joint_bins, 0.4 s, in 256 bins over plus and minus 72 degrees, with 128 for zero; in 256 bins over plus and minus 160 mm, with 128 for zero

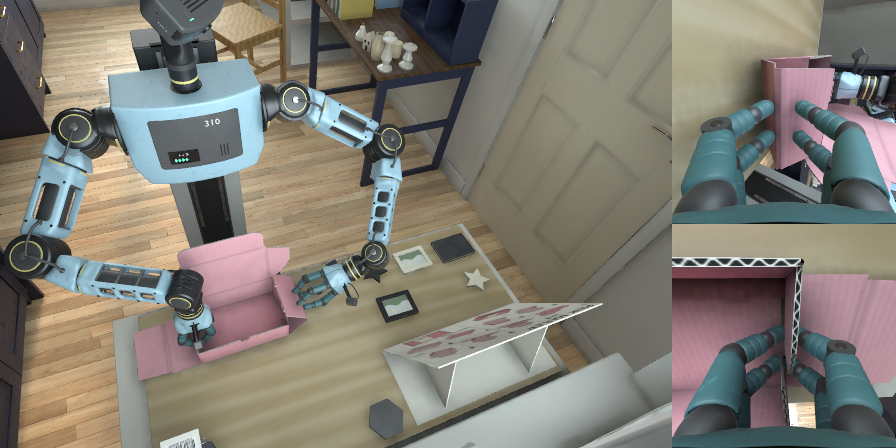R joints 53 35 -79 102 -123 88 -26, 414 -115 29, 1 -5 -100, 2 -100 5, 0, tips 18 -4 130, 19 9 131, -19 5 130, -19 -8 130. L joints 40 63 -72 92 -37 52 -104, 420 161 77, 2 -90 -44, 1 -44 90, 20, tips 19 19 131, 19 -18 131, -19 -18 131, -19 18 131. Torso joints 677. Base. Camera 934 -27 1051, -57 29 -77, 36 93 8

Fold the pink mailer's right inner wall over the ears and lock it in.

128 128 128 128 128 128 128 0 128 139 119 128 113 112 128 114 112 128 142 113 133 128 125 135 119 121 139 47 128 128 128 128 128 128 128 128 128 128 128 128 128 128 128 128
